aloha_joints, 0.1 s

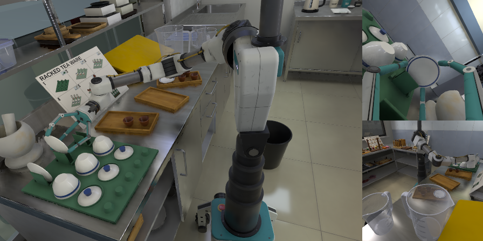R joints 60 33 -61 75 139 -42 -14, 723 57 953, 25 96 -12, 90 -18 41, 93, tips 0 -52 199, 47 28 199, -46 26 200. Torso joints 338. Base. Camera 147 618 1475, 13 -80 -59, -99 -10 -9
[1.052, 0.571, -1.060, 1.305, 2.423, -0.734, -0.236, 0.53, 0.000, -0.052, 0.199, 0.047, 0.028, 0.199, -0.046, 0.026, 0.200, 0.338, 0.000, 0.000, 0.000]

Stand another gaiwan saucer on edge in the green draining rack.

[1.043, 0.562, -1.057, 1.293, 2.395, -0.741, -0.228, 0.46, 0.000, -0.053, 0.199, 0.048, 0.028, 0.199, -0.047, 0.026, 0.200, 0.338, 0.000, 0.000, 0.000]
